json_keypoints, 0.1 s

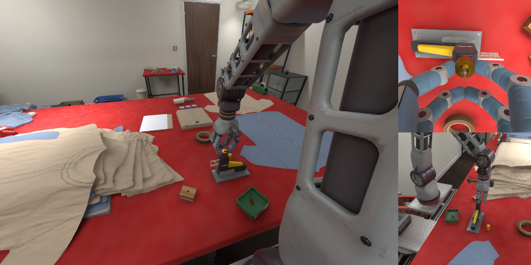R 718 -58 150, 0 0 -100, -6 100 0, 18, tips 18 -16 146, 18 18 146, -18 5 141, -18 -5 142. Base. Camera 321 165 527, 80 -23 -55, -28 -96 0
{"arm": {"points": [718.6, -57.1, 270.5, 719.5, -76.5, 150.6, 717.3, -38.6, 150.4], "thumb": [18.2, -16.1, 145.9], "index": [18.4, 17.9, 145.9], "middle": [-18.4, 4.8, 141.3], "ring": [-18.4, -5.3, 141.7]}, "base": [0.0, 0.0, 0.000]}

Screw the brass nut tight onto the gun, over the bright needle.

{"arm": {"points": [716.2, -65.9, 270.5, 710.3, -76.5, 150.5, 721.4, -55.8, 150.5], "thumb": [18.4, 8.1, 133.3], "index": [18.4, -16.2, 127.4], "middle": [-18.4, -15.9, 129.3], "ring": [-18.4, 15.3, 129.1]}, "base": [0.0, -0.1, 0.000]}
